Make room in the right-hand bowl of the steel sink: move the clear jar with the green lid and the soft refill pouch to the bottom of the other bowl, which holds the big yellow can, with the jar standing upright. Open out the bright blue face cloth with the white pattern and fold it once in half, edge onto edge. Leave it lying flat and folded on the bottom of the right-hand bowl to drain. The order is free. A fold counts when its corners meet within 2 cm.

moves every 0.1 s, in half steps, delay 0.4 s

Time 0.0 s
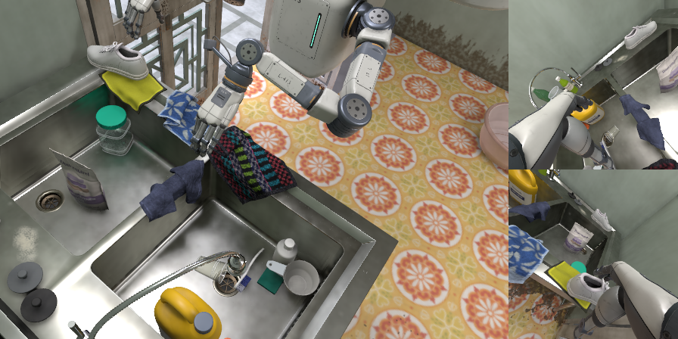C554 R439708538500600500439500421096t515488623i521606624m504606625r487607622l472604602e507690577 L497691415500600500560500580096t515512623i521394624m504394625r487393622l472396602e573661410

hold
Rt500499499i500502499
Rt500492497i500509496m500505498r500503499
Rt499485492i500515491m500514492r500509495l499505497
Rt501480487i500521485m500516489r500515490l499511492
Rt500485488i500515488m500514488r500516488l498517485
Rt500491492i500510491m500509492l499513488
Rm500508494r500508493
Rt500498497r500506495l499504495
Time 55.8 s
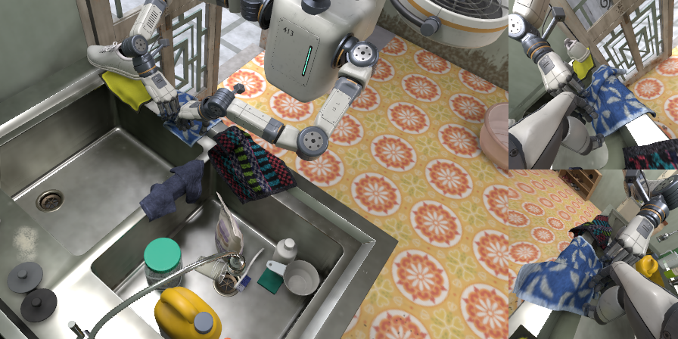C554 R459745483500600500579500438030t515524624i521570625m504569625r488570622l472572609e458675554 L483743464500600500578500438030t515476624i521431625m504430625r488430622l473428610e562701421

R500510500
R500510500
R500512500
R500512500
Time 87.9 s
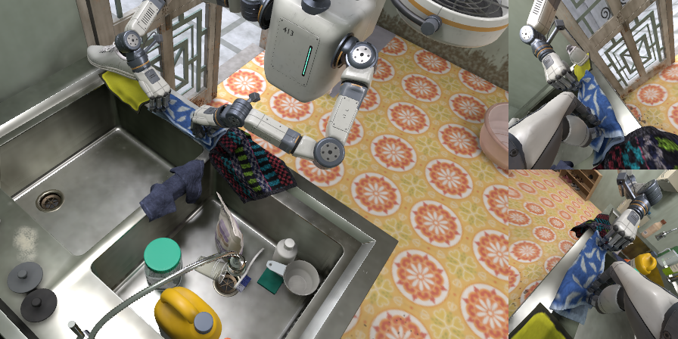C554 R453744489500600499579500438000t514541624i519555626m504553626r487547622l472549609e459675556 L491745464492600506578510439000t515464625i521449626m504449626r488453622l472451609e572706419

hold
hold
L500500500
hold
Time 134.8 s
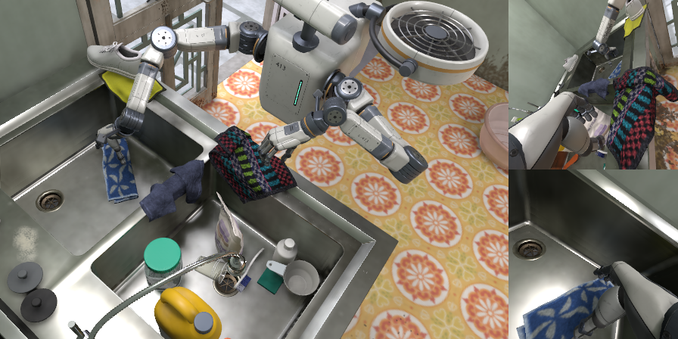C554 R413784463500599484416509554096t515488623i521606624m504606626r487607622l473601604e454704514 L542724427492599489600509504036t515479624i521428625m504428625r487427622l473426609e629706414

R517514466503466497500
R516512468503468497500
R517512466503466497500
R517512466503466497500
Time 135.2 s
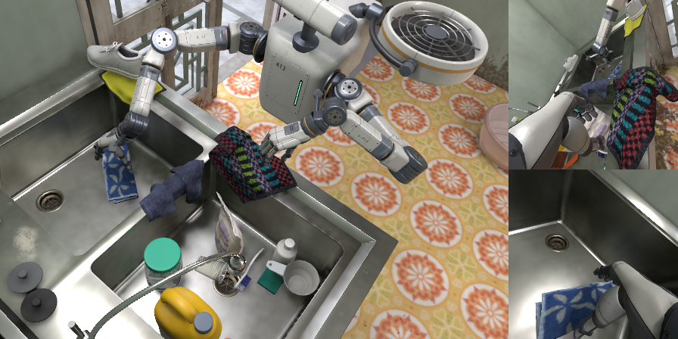C554 R416786456505599487405509530096t515488623i521606624m504606626r487607622l473601604e455704512 L542724427492599489600509504036t515479624i521428625m504428625r487427622l473426609e629706414

R516514468503466497500
R516518470503466497500
R515522471503470499500
R514528475503472499500
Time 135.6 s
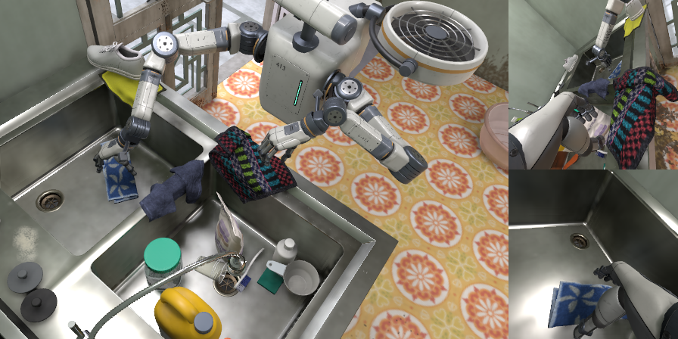C554 R420789448510599491401511505096t515488623i521606624m504606626r487607622l473601604e456705509 L542724427492599489600509504036t515479624i521428625m504428625r487427622l473426609e629706414

R511528483503476499500
R507522488502482501500
R505512491500490500500
hold
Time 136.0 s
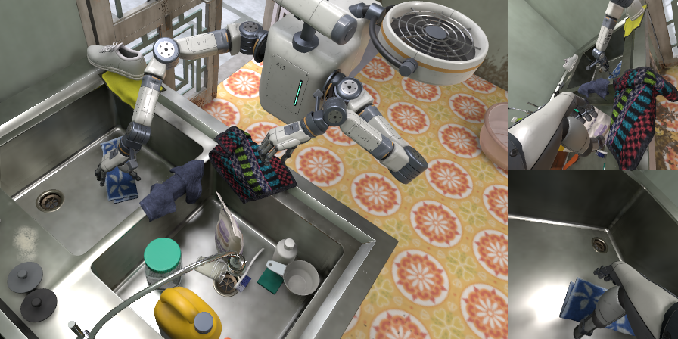C554 R424793442514599497403513481096t515488623i521606624m504606626r487607622l473601604e457709505 L542724427492599489600509504036t515479624i521428625m504428625r487427622l473426609e629706414

R500502500500500500500
hold
R500500500
R500500500
